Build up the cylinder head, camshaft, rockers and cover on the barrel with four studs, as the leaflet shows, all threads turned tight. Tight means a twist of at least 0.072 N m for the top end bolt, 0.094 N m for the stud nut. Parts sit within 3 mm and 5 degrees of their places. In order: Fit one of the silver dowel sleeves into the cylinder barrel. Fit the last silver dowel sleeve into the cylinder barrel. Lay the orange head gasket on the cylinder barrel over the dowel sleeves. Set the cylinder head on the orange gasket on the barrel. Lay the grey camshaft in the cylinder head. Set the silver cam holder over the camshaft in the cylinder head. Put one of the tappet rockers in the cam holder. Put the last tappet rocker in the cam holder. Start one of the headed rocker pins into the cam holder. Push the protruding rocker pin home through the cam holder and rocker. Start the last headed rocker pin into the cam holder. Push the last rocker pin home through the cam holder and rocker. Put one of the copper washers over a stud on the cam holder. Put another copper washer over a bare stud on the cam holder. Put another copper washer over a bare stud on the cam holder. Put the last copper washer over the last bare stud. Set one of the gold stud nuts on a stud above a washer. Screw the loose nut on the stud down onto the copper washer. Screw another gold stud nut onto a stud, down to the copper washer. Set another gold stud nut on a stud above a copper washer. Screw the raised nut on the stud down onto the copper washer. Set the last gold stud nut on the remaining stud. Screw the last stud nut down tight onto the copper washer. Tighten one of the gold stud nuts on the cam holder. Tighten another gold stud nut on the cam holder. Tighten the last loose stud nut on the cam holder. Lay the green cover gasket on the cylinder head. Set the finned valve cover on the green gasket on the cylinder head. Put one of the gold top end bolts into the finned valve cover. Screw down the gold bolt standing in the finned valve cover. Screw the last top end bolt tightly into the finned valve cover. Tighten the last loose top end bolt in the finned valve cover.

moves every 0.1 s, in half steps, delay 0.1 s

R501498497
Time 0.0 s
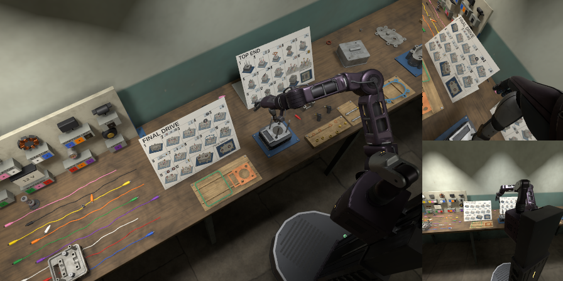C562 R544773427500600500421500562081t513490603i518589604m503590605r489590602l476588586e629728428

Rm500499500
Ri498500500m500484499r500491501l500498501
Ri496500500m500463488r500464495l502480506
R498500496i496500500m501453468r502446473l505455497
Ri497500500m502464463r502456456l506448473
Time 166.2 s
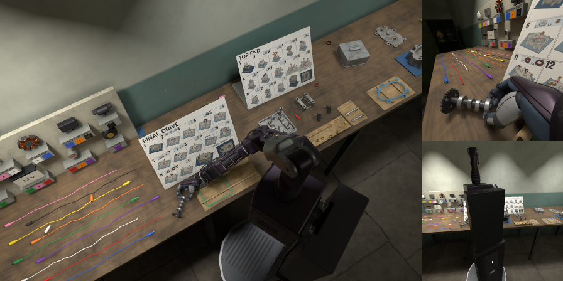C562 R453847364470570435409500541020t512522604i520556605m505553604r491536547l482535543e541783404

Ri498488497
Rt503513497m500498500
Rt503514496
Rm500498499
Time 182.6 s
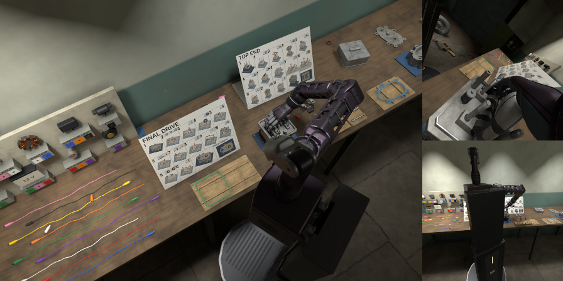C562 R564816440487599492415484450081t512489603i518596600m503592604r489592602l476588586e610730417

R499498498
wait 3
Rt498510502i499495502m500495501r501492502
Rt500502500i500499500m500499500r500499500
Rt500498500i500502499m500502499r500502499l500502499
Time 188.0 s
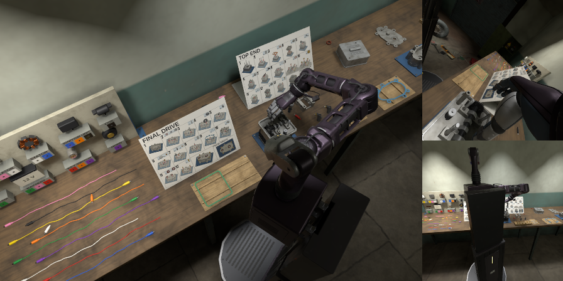C562 R564794440487599492415484451081t513490603i518588604m503590605r490589602l476588586e620725408

B496476484
B495470478
B495464474
B494458470
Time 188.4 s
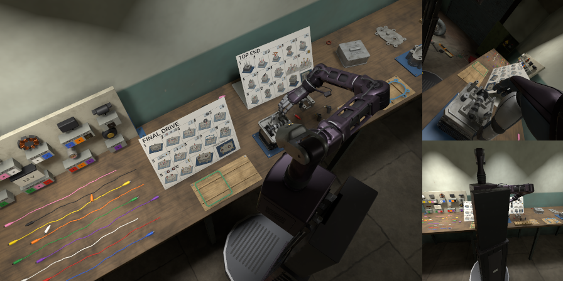C562 R580795447486599492412484455081t513490603i518588604m503590605r490589602l476588586e631725412

B493453467
R499500498 B492450464
B491448462
B491447461
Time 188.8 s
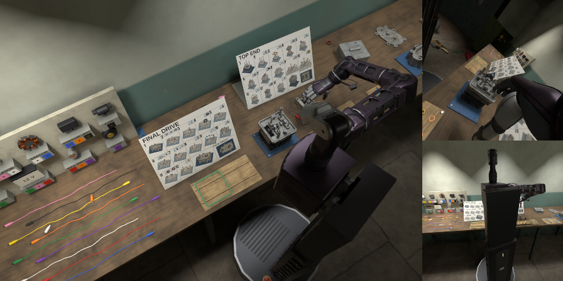C562 R608795459485599494408484465081t513490603i518588604m503590605r490589602l476588586e655725418

B491445461
B491446461
B491448462
B492451464
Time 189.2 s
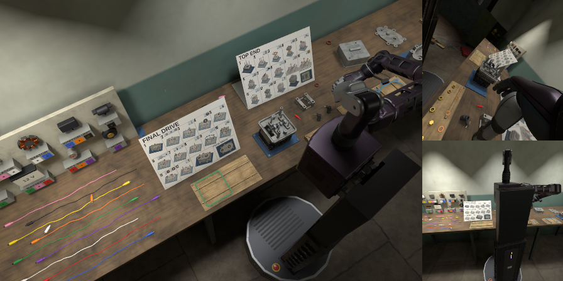C562 R643795468485599495404484476081t513490603i518588604m503590605r490589602l476588586e685725421

B493453467
B493458470
B494463473
B495469478
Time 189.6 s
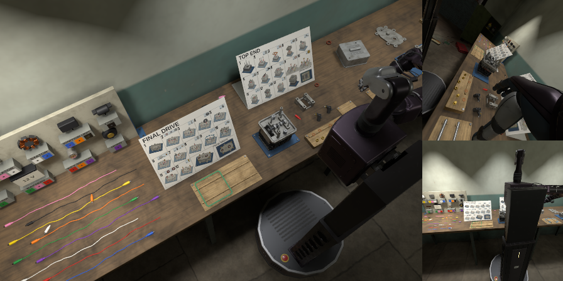C562 R672795472484599497402484486081t513490603i518588604m503590605r490589602l476588586e710725421

B497476482
B498483488
B499490493
hold
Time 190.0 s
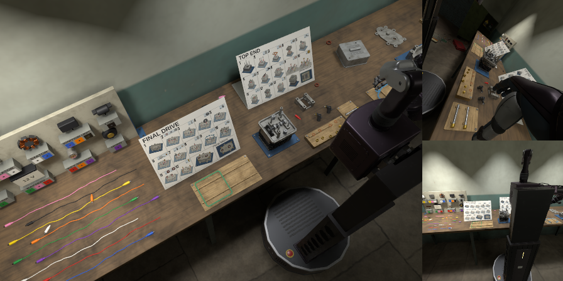C562 R687794473484599498402484491081t513490603i518588604m503590605r490589602l476588586e724725420

hold
hold
hold
hold
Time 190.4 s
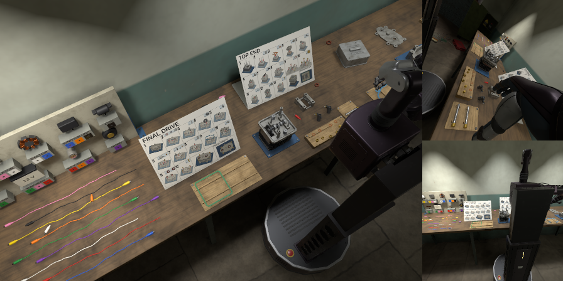C562 R687794473484599498402484491081t513490603i518588604m503590605r490589602l476588586e725725420

hold
hold
hold
hold
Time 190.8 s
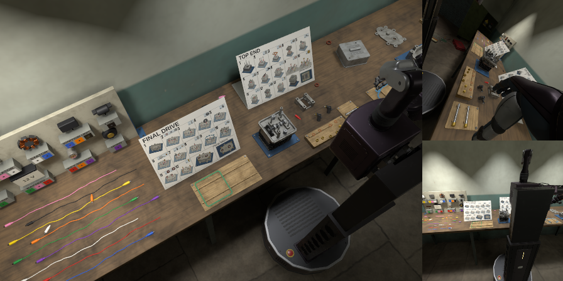C562 R687794473484599498402484491081t513490603i518588604m503590605r490589602l476588586e725725421

hold
hold
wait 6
R460516509501494497500
R420534519502488495500
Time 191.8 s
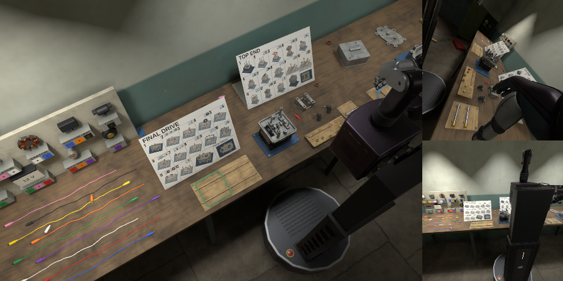C562 R686795473484599498402484491081t513490603i518588604m503590605r490589602l476588586e725725421

R404542522502486495500
R404542522502486495500
R407538521502486495500
R406538519502484495500
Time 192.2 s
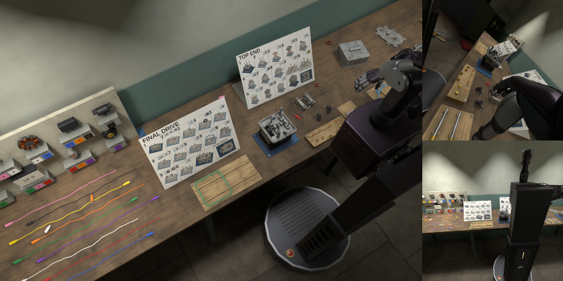C562 R666804478489599498403488480081t513490603i518588604m503590605r490589602l476588586e719728434

R406540519503486496500
R406540519503486496500
R409538520502486495500
R407538521504486494500e425520568
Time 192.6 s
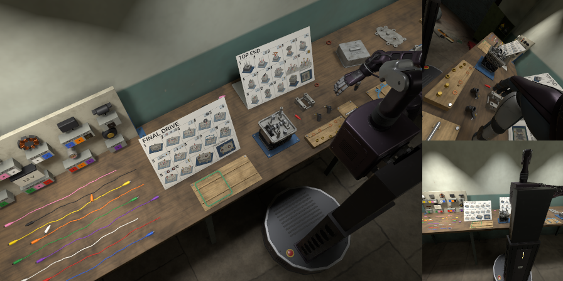C562 R647813482492600497405492469081t513490603i518588604m503590605r490589602l476588586e708732451

R407540521504486495500
R407538521503484496500
R408540518502486495500
R406538519504486495500
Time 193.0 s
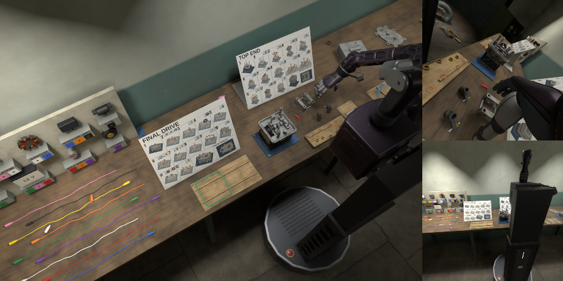C562 R627822487496600498409496458081t513490603i518588604m503590605r490589602l476588586e690738465

R406538519504486495500
R414536517503486496500
R446522509501492497500
R481506503502498499500
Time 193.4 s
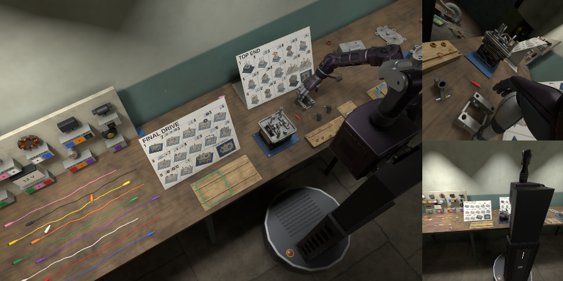C562 R608830491500600499414499449081t513490603i518588604m503590605r490589602l476588586e668746471

hold
hold
hold
hold
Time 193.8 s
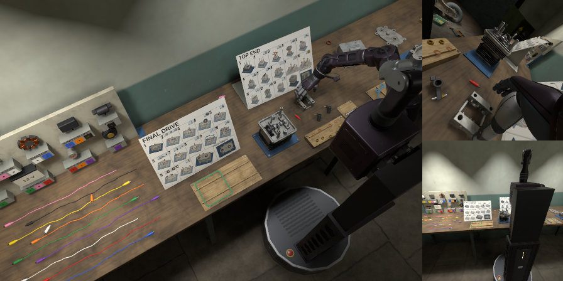C562 R608830492500600500414500449081t513490603i518588604m503590605r490589602l476588586e665747472

hold
R501498497
hold
hold
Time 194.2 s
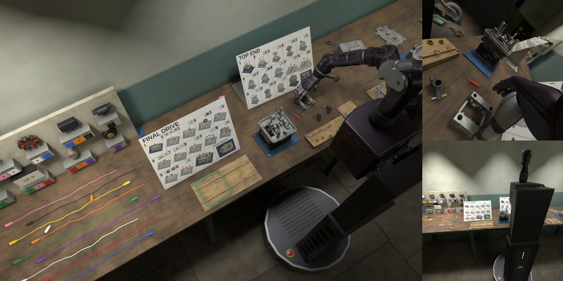C562 R608830492500600500414500449081t513490603i518588604m503590605r490589602l476588586e666746472

hold
hold
hold
R500498496
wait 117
R499520498t500499500i500501500r500501500
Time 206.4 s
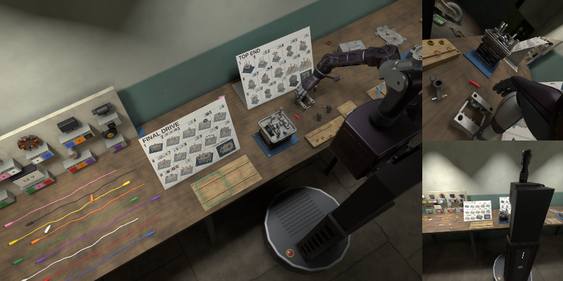C562 R608830492500600500414500449081t513490603i518588604m503590605r490589602l476588586e666746472

R502540499
R502542499
R501538497
R499532498
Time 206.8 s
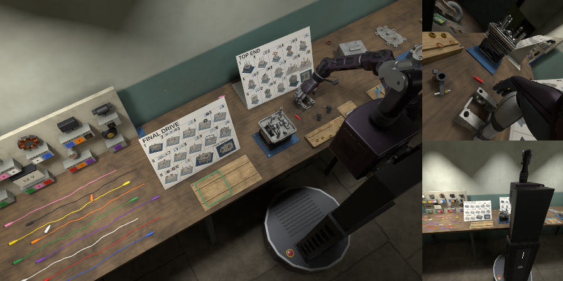C562 R608838492500600500414500449081t513489603i518589604m503590605r490590602l476588586e663751471

R499528498
R501516497
hold
hold
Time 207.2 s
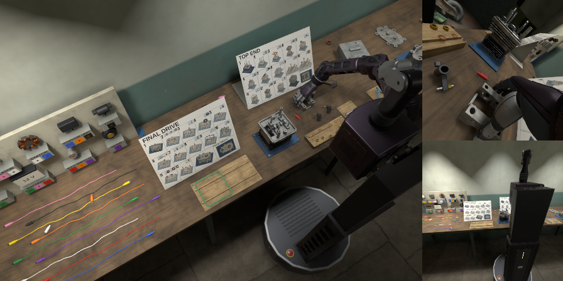C562 R608843492500600500414500449081t513489603i518589604m503590605r490590602l476588586e660756469

R499498498
hold
Rt500505501i500491501m500494500r500494500l501497502
hold
Rt500507501m500494501r500495500l500497502
Rt500507500i500495500m500494500r500495500l500497502
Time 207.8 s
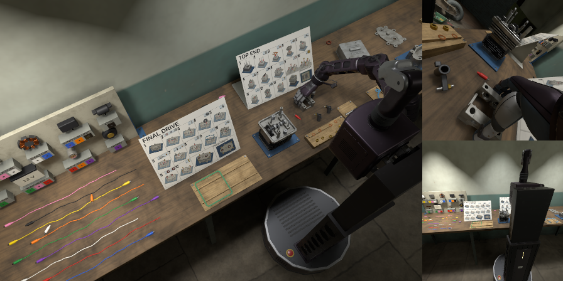C562 R608843492500600500414500449077t513494604i518581605m503584605r490585602l477585587e660756469

Rt500506500i500499500m500494500r500494500l500496502
Rt500503500m500495500
Ri500498500m500499500r500493500l500495502
Rt500514501i500491501m500497500r500494500l500493503
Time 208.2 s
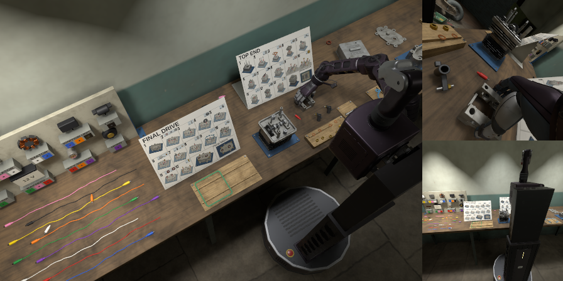C562 R608843492500600500414500449070t513498604i518580605m503580605r490580602l477581589e660756469

Rt500527500i500486501m500494500r500497500
Rt501536497i500483500m500491500r500496500
hold
Ri499482500m500491500r500495501
hold
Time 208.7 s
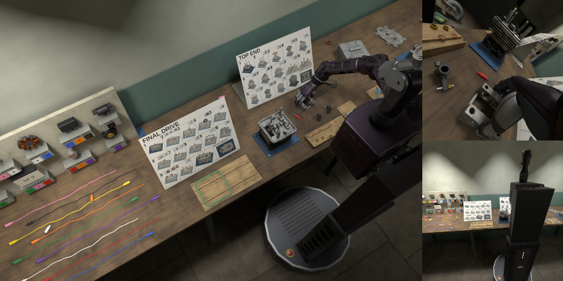C562 R608843492500600500414500449066t513500605i518578605m503579605r489579602l477575592e660756469

hold
R499474498
R497446495
R486420482
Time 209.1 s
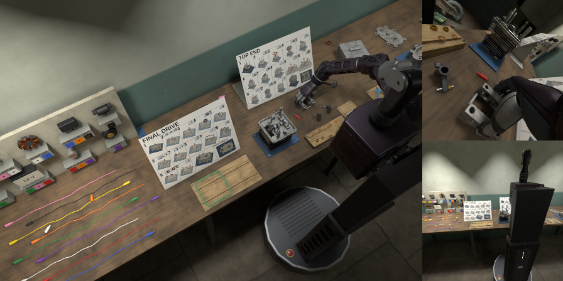C562 R608841492500600500414500449066t514500605i517579605m503579605r489579602l477575592e661754470

R474404466
R461404450t499533497i500481500r501496500
R451412440
R448418434
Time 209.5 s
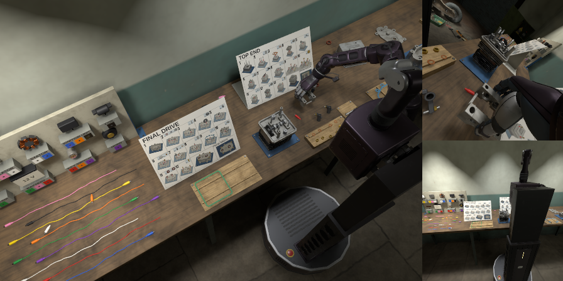C562 R603822486500600500414500449066t514500605i517579605m503579605r489579602l477575592e668740473

R446418433e485430510
R446418433498502501500
R448420433
R447424431
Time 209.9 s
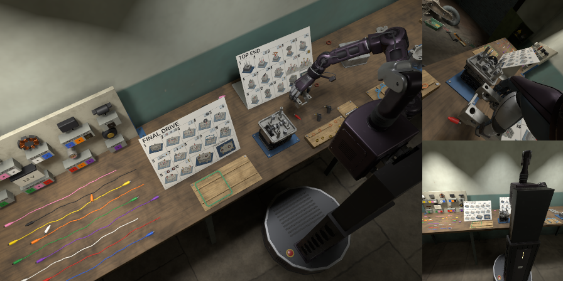C562 R591805472500600500414500450066t512500605i518579605m503579605r490580602l477575592e664725475

R442430426
R435444421
R430462417500502500500
R429484413
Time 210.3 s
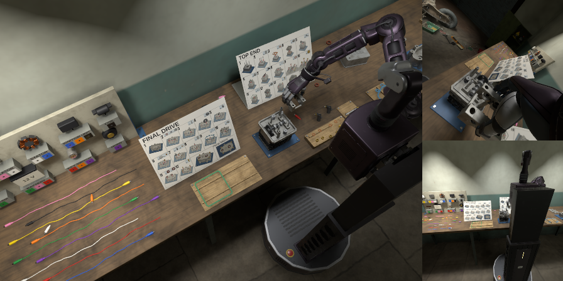C562 R579790457500600500413500450066t512500605i518579605m503579605r490580602l477575592e652710474

R435500417
R459502447
R487500480
hold
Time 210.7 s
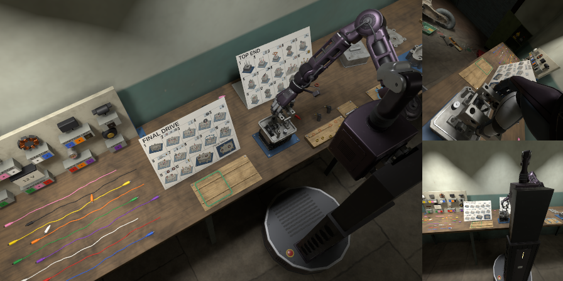C562 R566789441500600500413500451066t512500605i518579605m503579605r490580602l477575592e630699468

R503498501
R500500500e494494501
R497510499e487500502
R496520497t502533497e488512504
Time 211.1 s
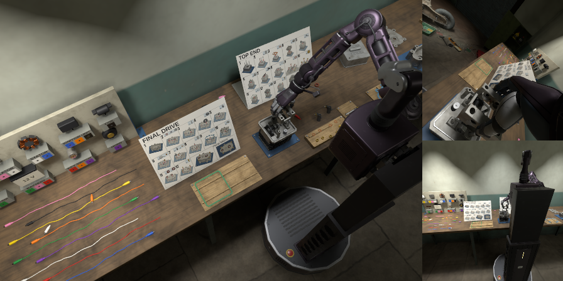C562 R566789441500600500413500451066t512500605i518579605m503579605r490580602l477575592e629698468

R499524498499500498500
R502522499
R502512499
hold
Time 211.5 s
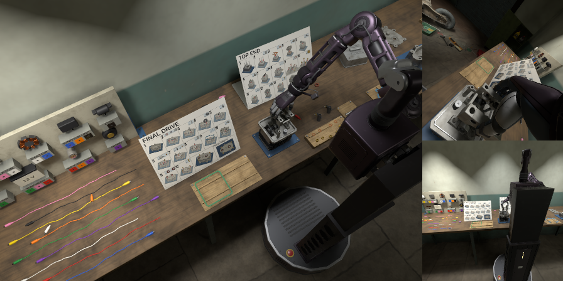C562 R566794441501600499413500451066t513500605i518579605m503579605r490579602l477575592e627702469

hold
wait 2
R498500496
R497500495502500499500
R499502494
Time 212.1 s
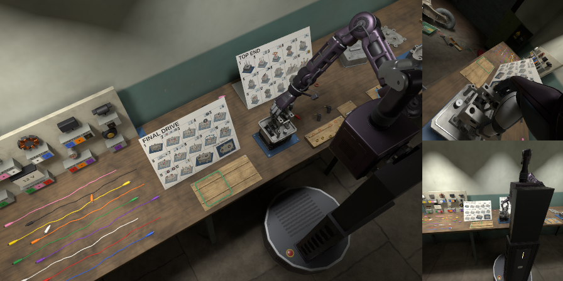C562 R566795441501600499413500451066t513500605i518579605m503579605r490579602l477575592e627702469

hold
R498502496
R498504496
R499506498
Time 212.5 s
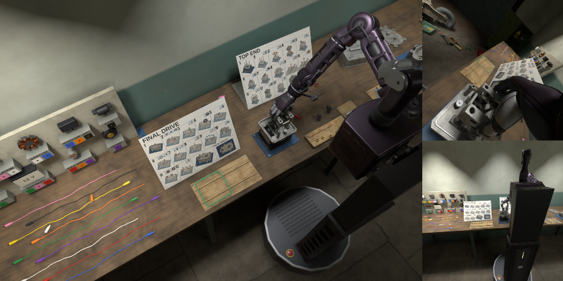C562 R566796441501600500413501451066t513500605i518579605m503579605r490579602l477575592e625701468

R501506497
R501506497
R498506496
R498504496
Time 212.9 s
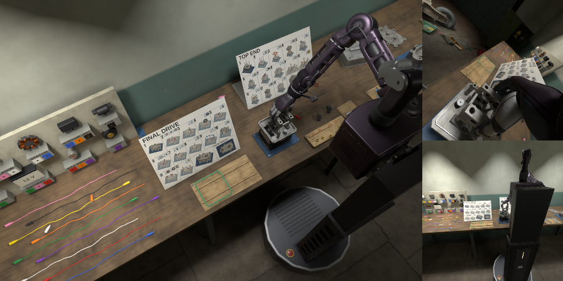C562 R566797441501600500413501451066t513500605i518579605m503579605r490579602l477575592e625702468

Rt500532496m501490499r500495500
hold
hold
hold
R499510498
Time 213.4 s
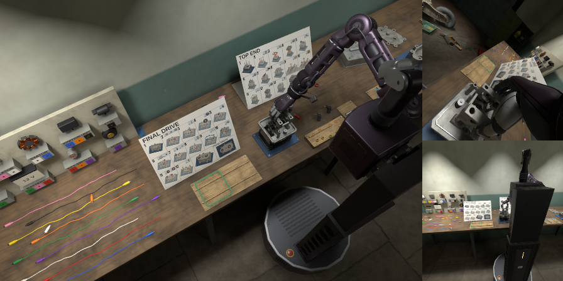C562 R566798441501600500413501451066t513501604i518579605m504579605r490579602l477575592e624703468

R499522498
R501526497501500502500
R501526497
R499526498
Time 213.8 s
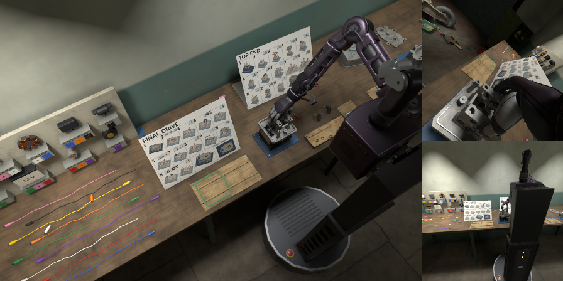C562 R566803441500600500413500451066t513501604i518579605m504579605r490579602l477575592e622706468

R499524498
R501514497
R501504497
hold
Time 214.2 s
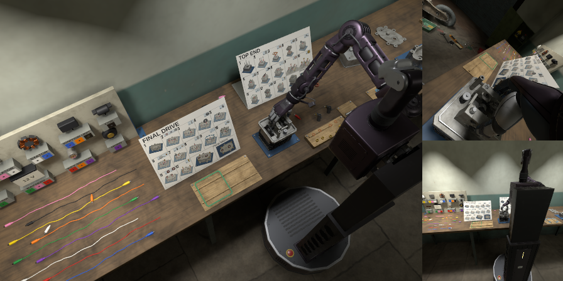C562 R566807441500600500413500451066t513501604i518579605m504579605r490579602l477575592e621709469

hold
R501500497
R501506497
R499510498
R499508498499500498500
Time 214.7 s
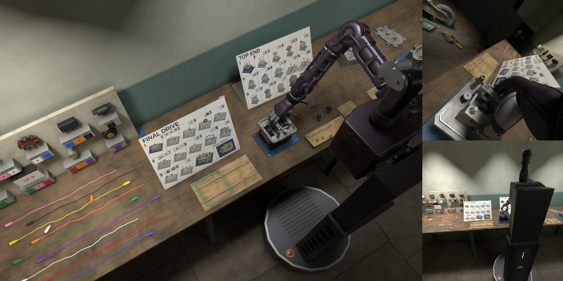C562 R566808441500600500413500451066t512501604i518579605m504579605r490579602l477575592e620710469

R501506497
R501498497500500500500
hold
Rt502532497m500490500r500494501
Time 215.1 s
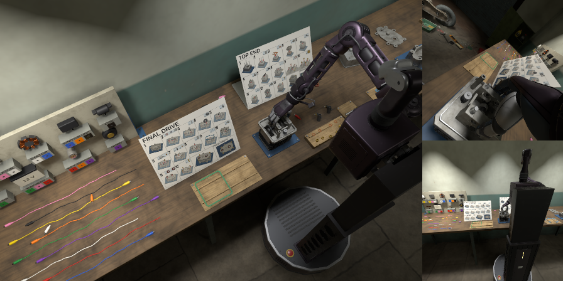C562 R566808441500600500413500451066t512501604i518579605m504579605r490579602l476575592e621711469

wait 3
R499500498t501518500i500490501m500494500r500497500
Rt500502500i500499500m500499500r500499500
Rt500498500i500502500m500502500r500502500l500502499
Rt499496500i500504500m500504500r500504500l500504499
Rt499493499i500506500m500508500r500506500l500508497
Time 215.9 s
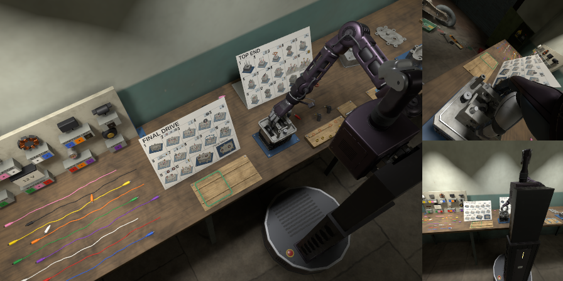C562 R566808441500600500413500451070t513498604i518580605m503580605r489580602l477575592e621711469

Ri500505500r500506500l500508497
Rt500496500m500503500l500508497
Rt501499500r500501500l500505498
Rm500499500
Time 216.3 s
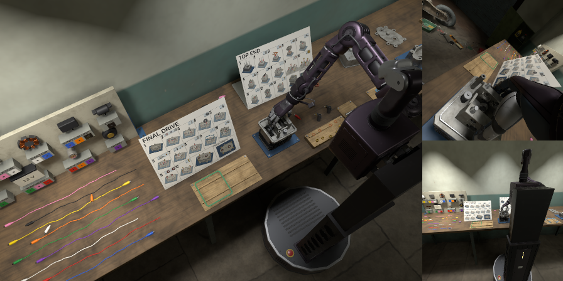C562 R566809441500600500413500451081t512492603i518587605m503588605r489587602l477582589e621711469

hold
R498494496
R498480496
R501462497
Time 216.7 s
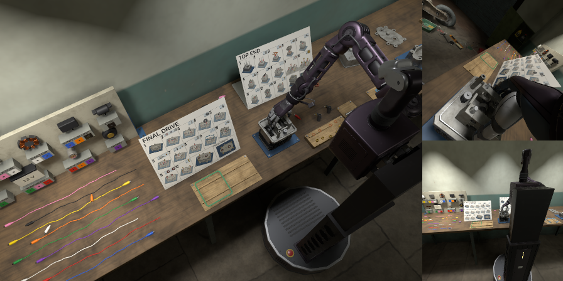C562 R566808441500600500413500451081t513492604i518587605m503587605r489587602l477585587e621711469

R501444497
R498432496
R498424496
R499436498
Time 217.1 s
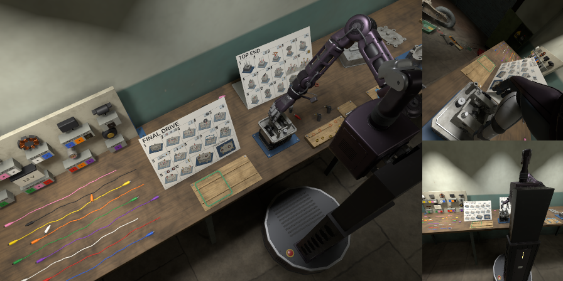C562 R566797441500600500413500451081t513492604i518587605m503587605r489587602l477585587e625702468

R501466497
hold
hold
R496500497
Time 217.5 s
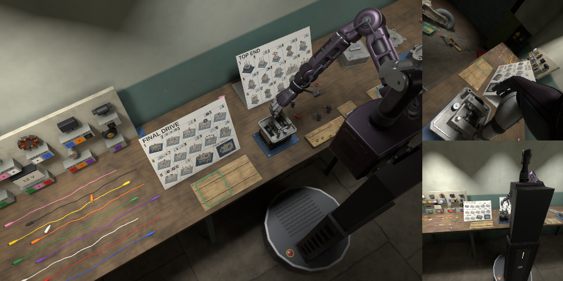C562 R566788441500600500413500451081t513492604i518587605m503587605r489587602l477585587e629697468

hold
hold
R498500496
hold
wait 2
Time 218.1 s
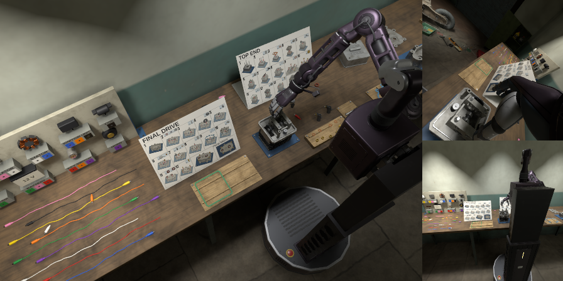C562 R566788441500600500413500451081t513492604i518587605m503587605r489587602l477585587e629697468

Ri499500500m500495500
Rt500499500i498501499m500476496r500485500l500495502
Rt500498500i496502499m501456478r501460489l503473504
Rt500498500i496502499m502458465r502451469l506452489
Ri498503499m500475464r502465456l505454467
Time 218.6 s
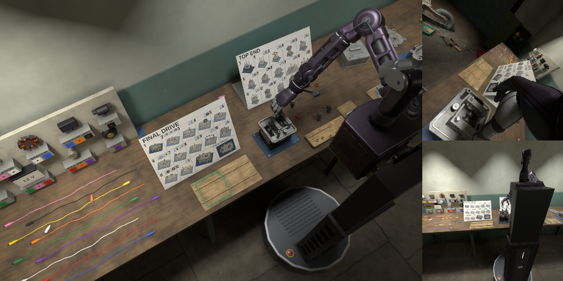C562 R566789441500600500413500451066t513490603i515586605m505552594r490558598l478569591e629697468

Rt500499500i498502499r501485468l501474461
Rm501498490l501494475
Rr500499494l502500491
Rr500500495l501501496
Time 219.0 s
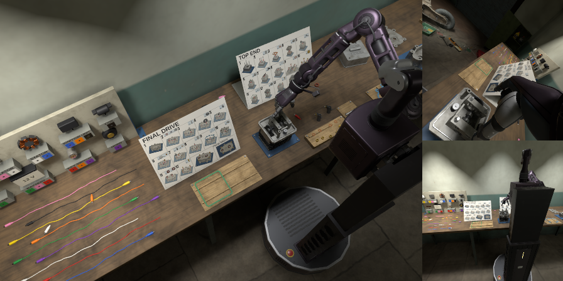C562 R566789441500600500413500451061t513489603i513589604m505537564r491533560l481532553e629697468

Rm500500499r500501497e493494495
Rr500500499
Re489490492
hold
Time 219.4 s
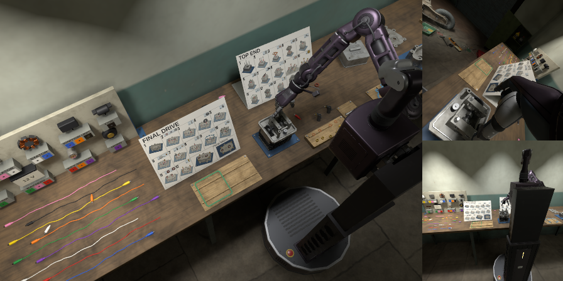C562 R566789441500600500413500451061t513489603i513589604m505537563r491534556l482533550e628696467

hold
Re493494495
hold
Re492492493
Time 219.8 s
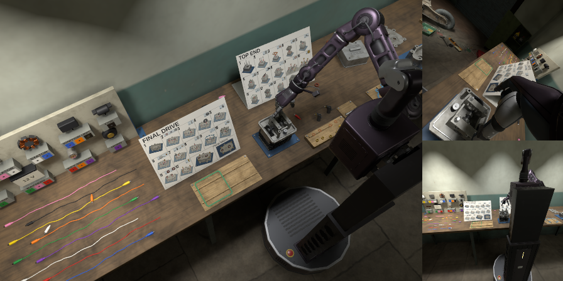C562 R566789441501600500413500451061t513489603i513589604m505537562r491533556l482533550e626694466

hold
hold
Re493494495
hold
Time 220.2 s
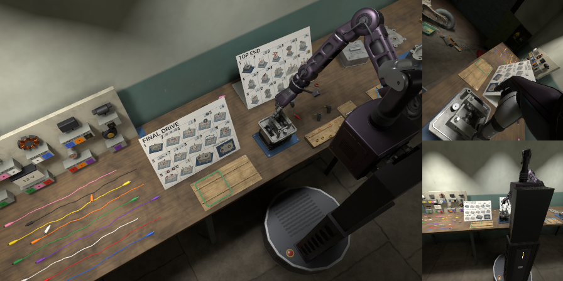C562 R566789441500600500413500451061t513489603i513589604m505537562r491533556l482533550e625693465

Rt500502501i500498501e492492493
R514506506503514496500t500512501i500489501
R536514522506532495500i500489501
R549518531507542492500t500513500i500487500
